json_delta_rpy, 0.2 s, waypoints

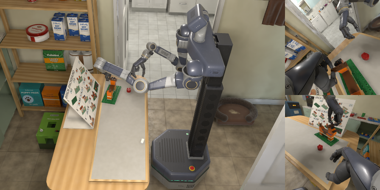R 388 -169 921, -11 48 -87, 97 23 0, 42, tips 15 18 124, 24 75 125, 6 75 125, -10 40 66, -22 39 59. L 598 -50 978, -2 1 -100, 16 99 0, 4, tips 17 -33 107, 18 -59 109, 7 -45 65, -10 -43 57, -22 -42 52. Base. Camera 398 1503 2253, -2 -74 -67, -100 -1 4

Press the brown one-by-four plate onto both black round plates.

{"right": {"position": {"x": 0.0, "y": -0.2, "z": -0.1}, "rotation": {"roll": -0.1, "pitch": 0.0, "yaw": 0.0}, "thumb": {"thumb_x": 0.2, "thumb_y": -0.1, "thumb_z": 0.4}, "index": {"index_x": 0.0, "index_y": 0.2, "index_z": 0.5}, "middle": {"middle_x": 0.0, "middle_y": 0.2, "middle_z": 0.1}, "ring": {"ring_x": 0.0, "ring_y": 0.0, "ring_z": -0.1}, "little": {"little_x": 0.2, "little_y": 0.0, "little_z": 0.0}}, "left": {"position": {"x": -0.4, "y": -1.1, "z": 0.2}, "rotation": {"roll": 0.1, "pitch": 1.9, "yaw": 2.0}, "grip": 0.00, "thumb": {"thumb_x": 0.2, "thumb_y": -3.8, "thumb_z": -1.9}, "index": {"index_x": 0.6, "index_y": 4.2, "index_z": -1.9}, "middle": {"middle_x": 0.0, "middle_y": -0.1, "middle_z": 0.0}, "ring": {"ring_x": -0.1, "ring_y": -0.2, "ring_z": -0.1}, "little": {"little_x": 0.6, "little_y": 0.5, "little_z": 0.5}}}
